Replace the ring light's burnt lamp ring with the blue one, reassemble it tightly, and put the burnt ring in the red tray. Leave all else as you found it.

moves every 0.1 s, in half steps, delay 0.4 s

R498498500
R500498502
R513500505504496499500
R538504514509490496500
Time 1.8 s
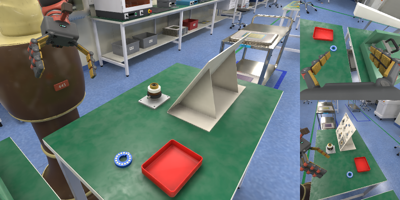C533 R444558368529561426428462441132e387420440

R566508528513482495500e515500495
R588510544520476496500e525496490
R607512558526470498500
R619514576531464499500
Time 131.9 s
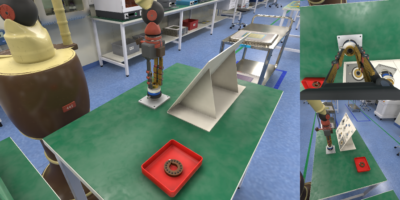C533 R504599434501600500586499552038e443444440

R498496502500610500500
R498496500500610500500
R498496500502612500500
R498496500500612500500
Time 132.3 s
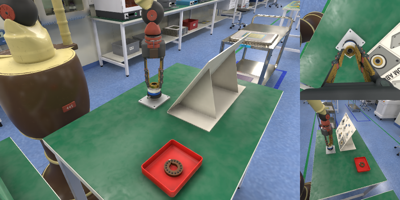C533 R504599435501600500596499472038e443444440

R498496500500612500500
R498496500500590500500
R498496500500548500500
hold
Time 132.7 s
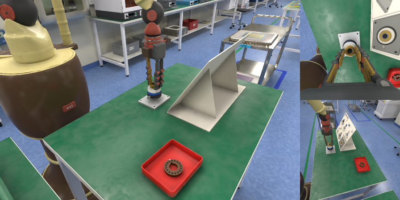C533 R504599435501600500554500416038e443445440

hold
R498496500500500500515
R498496500500500498509
hold
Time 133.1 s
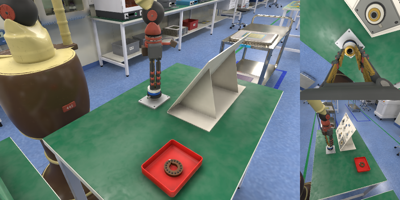C533 R504599435500600500516500401038e443445440

hold
hold
hold
R496498499500494500500
R496496499500458500500
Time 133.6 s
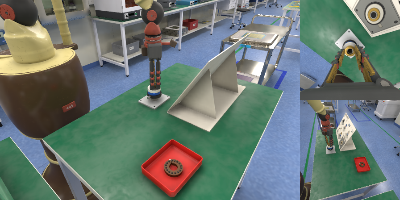C533 R504599435501600500516500401046e443444440

R498496498500416500500
R498496500500392500500
R496496501500386500500
R496496501500386500500
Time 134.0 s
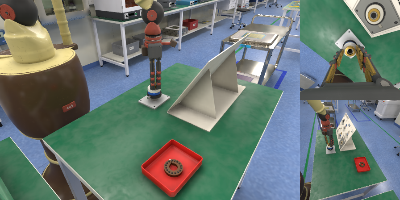C533 R504599435501600500521500402047e443445440

R498496498500386500500
R498496498500386502500
R496496499500388502500
R496496501500388500500
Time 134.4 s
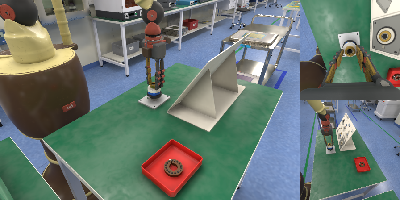C533 R504599435501600500584499445047e442444440

R498496500502386500500
R498496498502386500500
R498498498500386500500
R498496498500386498500
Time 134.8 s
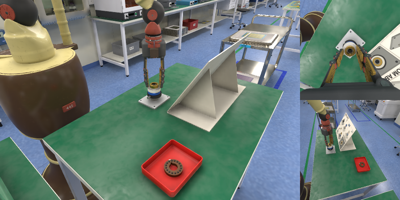C533 R504599435501600500594500535047e443445440

R498496500500386500500
R496496501500388500500
R498496500500388500500
R498496498500386500500
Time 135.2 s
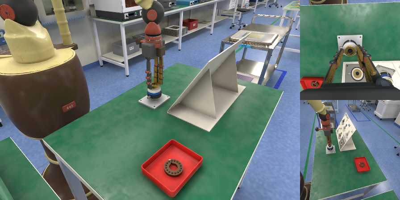C533 R504599435501600500536500593047e442445440

R498496498500386500500
R498496500500386500500
R498496500502388498500
R498496500502388498500
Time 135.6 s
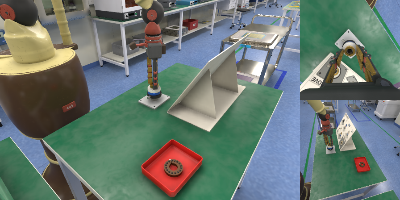C533 R504599435501600500456500590047e442445440

R496496499500392500500
R498496498500428500500
R498496500500472500500
hold
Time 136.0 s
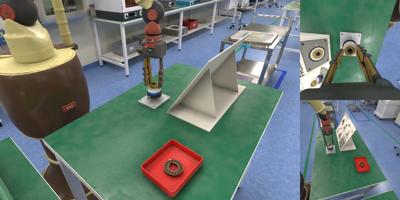C533 R504599435501600500407501537047e442445440

R498496500500500498480
hold
R496496499500500500500
hold
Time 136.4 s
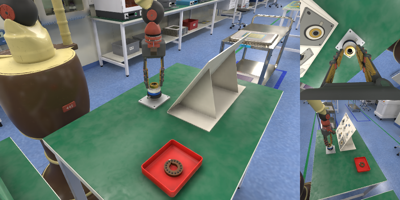C533 R504599435501600500400501495047e442445440

hold
hold
hold
hold
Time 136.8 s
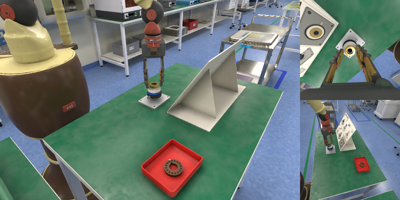C533 R504599435501600500400501495042e442444440

R496496501500506500500
R496498501500542500500
R496498501500584500500
R496498501500608500500
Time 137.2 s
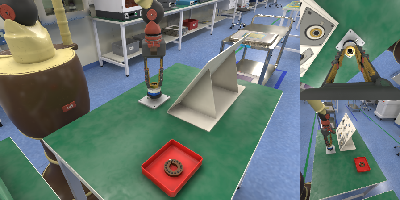C533 R504599435501600500400501495038e442444440

R496498501500614500500
R496498501500614500500
R496498501500614500500
R496498501500614500500
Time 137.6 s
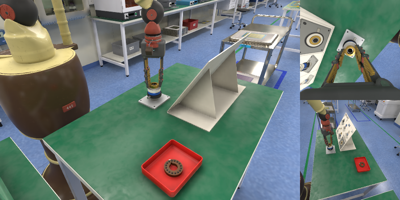C533 R504599435501600500411501545038e442444440

R496498501500614500500
R496498501500614500500
R496498501500614500500
R496498501500614500500
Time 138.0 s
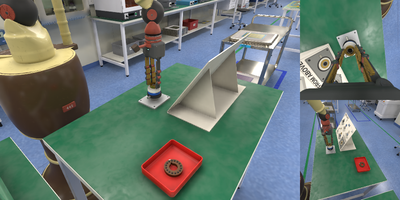C533 R504599435501600500464501593038e442445440

R496498501500614500500
R496498501500614500500
R496498501500614500500
R496498501500614500500
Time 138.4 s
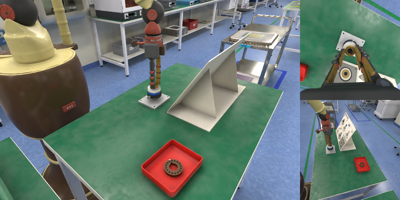C533 R504599435501600500545500589038e442445440

R498498500500614500500
R498498500500614500500
R498498500500614500500
R498498500500614500500
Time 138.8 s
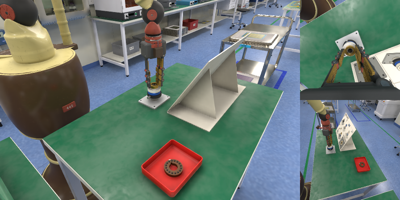C533 R504599435501600500596499527038e442445440

R498498500500614500500
R498498500500614500500
R498498500500608500500
R498498500500572500500
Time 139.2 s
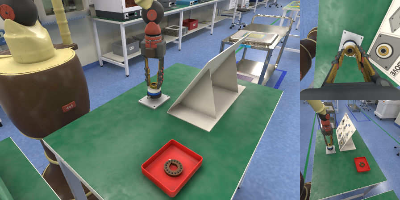C533 R504599435501600500584499446038e442445440

hold
R498496500500506500500
hold
hold
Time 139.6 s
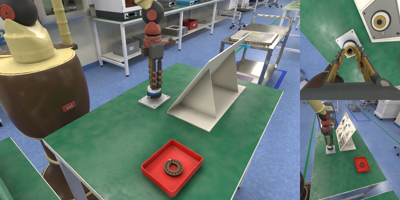C533 R504599435501600500518500402038e442445440

R498496500500498500515
R498496500500498500509
hold
hold
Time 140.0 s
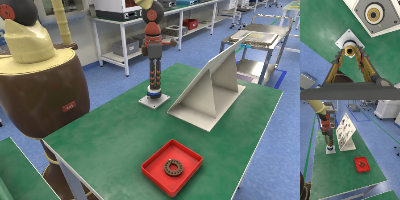C533 R504599435501600500515500401038e442445440

hold
R496498499
R496498499500496500500
R496496499500460500500
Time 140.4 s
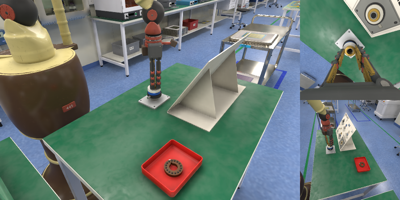C533 R504599435501600500516500401045e442445440

R498496498500416500500
R498496500500392500500
R496498501500386500500
R496496501502386500500
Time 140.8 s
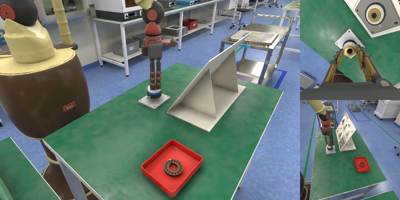C533 R504599435500600500527500404047e442445440

R498496498502386500500
R498496498500386500500
R498498498500386500500
R498496500500386500500
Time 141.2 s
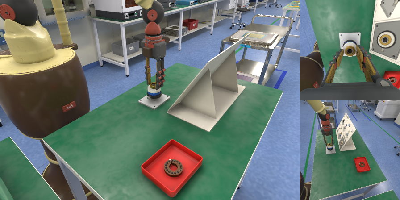C533 R504599435500600500589500454047e442445440

R498496500500388500500
R496496501500388500500
R496496499500386500500
R498496498502386500500
